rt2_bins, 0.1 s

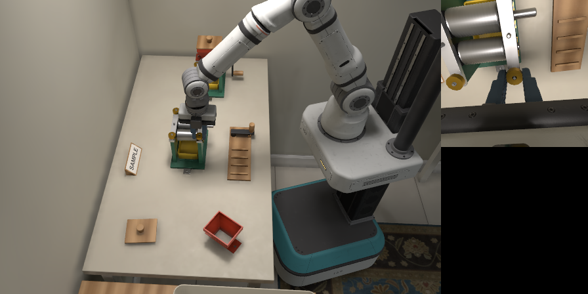R 554 -55 146, 0 1 -100, -94 35 0, 22. Base. Camera 710 800 1142, -16 -61 -77, -96 26 -1

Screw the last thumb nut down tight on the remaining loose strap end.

0 128 128 128 127 127 85 255 128 128 128
